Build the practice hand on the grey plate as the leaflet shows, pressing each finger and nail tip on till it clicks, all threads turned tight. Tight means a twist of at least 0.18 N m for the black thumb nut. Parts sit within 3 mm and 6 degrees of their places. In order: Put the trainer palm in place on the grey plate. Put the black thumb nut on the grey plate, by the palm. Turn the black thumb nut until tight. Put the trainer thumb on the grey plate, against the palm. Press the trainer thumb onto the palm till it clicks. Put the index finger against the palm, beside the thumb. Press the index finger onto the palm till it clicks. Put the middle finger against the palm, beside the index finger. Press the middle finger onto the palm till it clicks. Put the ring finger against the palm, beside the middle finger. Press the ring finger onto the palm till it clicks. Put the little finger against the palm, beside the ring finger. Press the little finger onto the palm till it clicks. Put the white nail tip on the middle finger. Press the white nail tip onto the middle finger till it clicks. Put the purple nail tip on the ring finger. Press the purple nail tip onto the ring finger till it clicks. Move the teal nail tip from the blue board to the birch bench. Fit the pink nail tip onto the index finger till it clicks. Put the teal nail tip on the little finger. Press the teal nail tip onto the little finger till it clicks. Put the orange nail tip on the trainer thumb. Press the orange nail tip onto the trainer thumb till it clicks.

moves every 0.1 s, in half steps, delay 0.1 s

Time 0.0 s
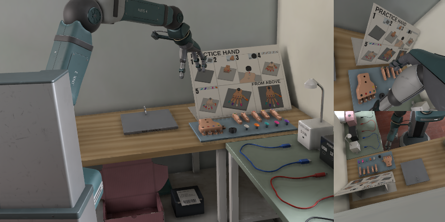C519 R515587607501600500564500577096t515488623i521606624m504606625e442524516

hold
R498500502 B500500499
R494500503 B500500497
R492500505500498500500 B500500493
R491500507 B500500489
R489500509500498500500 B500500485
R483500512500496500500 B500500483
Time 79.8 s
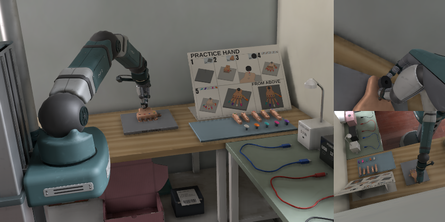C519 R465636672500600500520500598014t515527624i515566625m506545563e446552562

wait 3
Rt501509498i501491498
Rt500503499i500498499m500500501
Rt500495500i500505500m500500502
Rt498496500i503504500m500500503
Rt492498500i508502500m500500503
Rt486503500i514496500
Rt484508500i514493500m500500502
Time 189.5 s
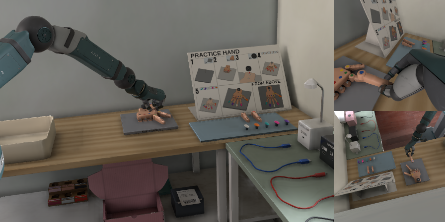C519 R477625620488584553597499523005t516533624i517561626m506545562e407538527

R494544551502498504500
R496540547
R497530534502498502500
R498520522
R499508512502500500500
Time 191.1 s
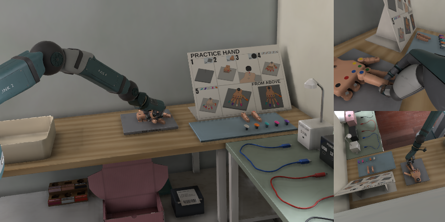C519 R476640633485584553596500527005t516533624i517561626m506545562e409554535

R500506500
R500504500
R500506498
R500504498
R500504500
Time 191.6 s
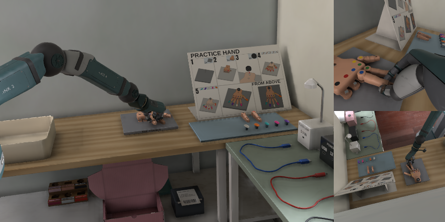C519 R475641633485584553596500527005t516533624i517560626m506545562e409554535

R500504500
hold
hold
hold
Rt500507498i500493498
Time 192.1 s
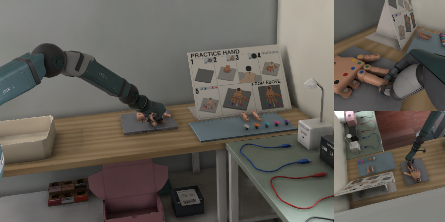C519 R475642633485584553596500527005t516533624i517560626m506545562e409555535

Rt499500500i500499500
Rt500498500i500502500
Rt500497500i500503500
hold
hold
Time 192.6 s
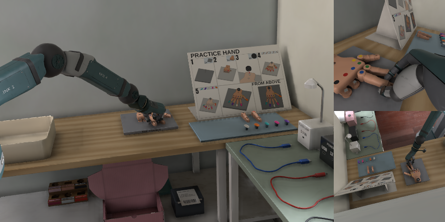C519 R475642633485584553596500527009t516530624i516564626m506545562e409555535

R500496500m500500502
R500490500498500500500m500499507
R500482500t499500500i499500499m500499505
R500478500m500499507
R500478500500500500500i499500500m500500505
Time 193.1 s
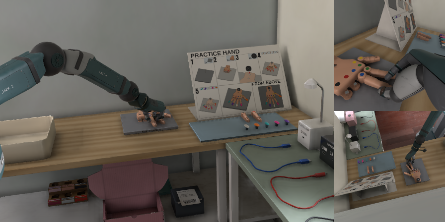C519 R476639633485584552596501527009t515530624i516564625m506544569e409553535

R500480500m500500505
R500484500m500500502
Rm500500502
hold
hold
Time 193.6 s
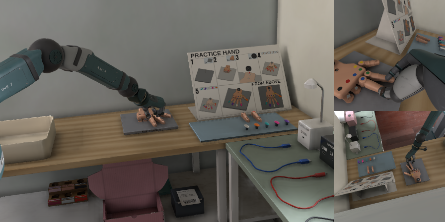C519 R476636633485584552596501527009t515530624i515565626m506544574e408551534

R499500506t500504500i500494500
R495498514
R494498521500500502500t500504500i501493499
R494500525502500502500t500504500i501493499
R494500527502500502500i501494500
R492500527t500504500
